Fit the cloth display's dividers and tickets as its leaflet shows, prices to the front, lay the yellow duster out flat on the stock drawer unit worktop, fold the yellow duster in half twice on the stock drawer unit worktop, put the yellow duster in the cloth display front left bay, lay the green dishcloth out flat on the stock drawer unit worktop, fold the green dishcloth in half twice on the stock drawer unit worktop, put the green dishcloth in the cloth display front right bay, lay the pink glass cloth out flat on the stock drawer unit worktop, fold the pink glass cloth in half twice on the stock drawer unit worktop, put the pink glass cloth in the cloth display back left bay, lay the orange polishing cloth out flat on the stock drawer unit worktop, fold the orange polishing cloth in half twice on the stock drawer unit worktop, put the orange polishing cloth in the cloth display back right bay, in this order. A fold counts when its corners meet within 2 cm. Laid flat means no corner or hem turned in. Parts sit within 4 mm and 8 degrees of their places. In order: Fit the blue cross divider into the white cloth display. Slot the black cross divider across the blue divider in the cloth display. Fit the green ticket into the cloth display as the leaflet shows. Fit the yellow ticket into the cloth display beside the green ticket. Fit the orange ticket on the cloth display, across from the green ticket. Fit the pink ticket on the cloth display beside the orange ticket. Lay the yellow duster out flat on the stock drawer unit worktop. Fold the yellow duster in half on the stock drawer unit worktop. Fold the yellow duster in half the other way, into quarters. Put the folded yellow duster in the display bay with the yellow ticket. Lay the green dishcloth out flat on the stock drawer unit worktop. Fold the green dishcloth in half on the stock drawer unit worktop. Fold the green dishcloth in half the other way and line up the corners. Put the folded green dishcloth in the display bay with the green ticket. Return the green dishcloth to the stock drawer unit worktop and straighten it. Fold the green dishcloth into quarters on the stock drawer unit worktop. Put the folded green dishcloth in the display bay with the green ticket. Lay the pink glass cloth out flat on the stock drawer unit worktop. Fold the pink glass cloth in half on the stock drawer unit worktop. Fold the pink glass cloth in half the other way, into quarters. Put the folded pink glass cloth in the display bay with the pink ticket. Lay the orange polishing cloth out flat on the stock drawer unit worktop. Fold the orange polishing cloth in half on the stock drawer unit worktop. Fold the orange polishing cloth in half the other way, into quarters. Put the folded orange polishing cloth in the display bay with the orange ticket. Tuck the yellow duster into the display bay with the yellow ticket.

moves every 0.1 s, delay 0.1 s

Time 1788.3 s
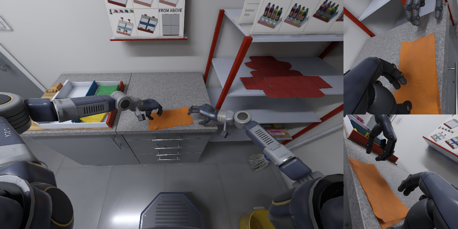C552 R533643355456585528428447546069t515505624i523589625m507589625r490540566l479539559e608607262 L477641357508599506422510438030t515476624i523430625m506431625r490460566l479461560e395562295 E500552

hold
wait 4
R499500498
hold
hold
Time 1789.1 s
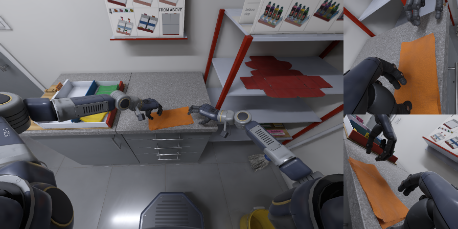C552 R532642355455585528428447546069t515505624i523589625m507589625r490540566l479539559e608607261 L477641357508599506422510438030t515476624i523430625m506431625r490460566l479461560e395561295 E500552

hold
R496500500i500499500 L500501497501500499500
R491500501t500501500i500498500m500499500 L499503495502500498500
R486500501 L499505494503500497500
R483500501500501500500i500498500 L499507493503500496500
